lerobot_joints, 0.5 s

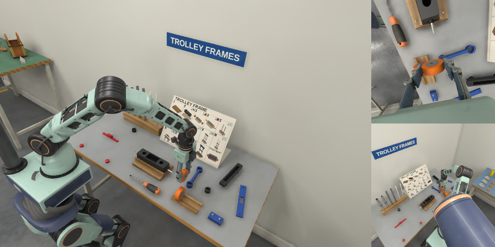R joints 70 46 30 95 -30 47 -116, 382 -399 113, 0 -1 -100, 100 -1 0, 62. Torso joints 324. Base. Camera -267 -770 974, 69 41 -60, 54 -84 6
{"j1.pos": 69.9, "j2.pos": 45.8, "j3.pos": 30.3, "j4.pos": 95.0, "j5.pos": -30.4, "j6.pos": 47.1, "j7.pos": -115.5, "grip.pos": 45, "t1.pos": 323.6, "forward.pos": 0.0, "left.pos": 0.0, "turn_left.pos": 0.0}

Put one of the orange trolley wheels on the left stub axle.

{"j1.pos": 60.9, "j2.pos": 49.2, "j3.pos": 26.2, "j4.pos": 100.9, "j5.pos": -33.6, "j6.pos": 37.7, "j7.pos": -104.8, "grip.pos": 37, "t1.pos": 323.7, "forward.pos": 0.0, "left.pos": 0.0, "turn_left.pos": 0.0}
